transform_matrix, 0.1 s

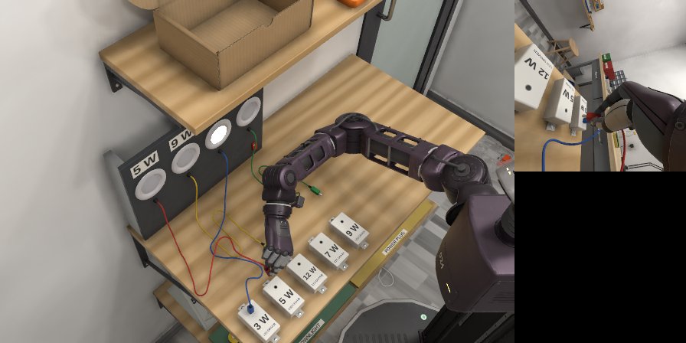R 487 -48 94, 41 45 -79, -38 87 30, 0, tips 12 31 105, 13 50 106, 5 38 53, -8 36 47, -18 34 43. Base. Camera 531 448 1132, -2 -59 -81, -100 2 1
matrix: -0.833 -0.377 0.406 0.487 -0.177 0.875 0.451 -0.048 -0.525 0.304 -0.795 0.094; gripper: 0.000; thumb: 0.012 0.031 0.105; index: 0.013 0.050 0.106; middle: 0.005 0.038 0.053; ring: -0.008 0.036 0.047; little: -0.018 0.034 0.043
base: 0.000 0.000 0.000

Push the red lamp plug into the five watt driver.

matrix: -0.665 -0.553 0.502 0.474 -0.286 0.809 0.514 -0.039 -0.690 0.198 -0.696 0.081; thumb: 0.015 0.055 0.095; index: 0.017 0.028 0.097; ring: -0.008 0.035 0.048
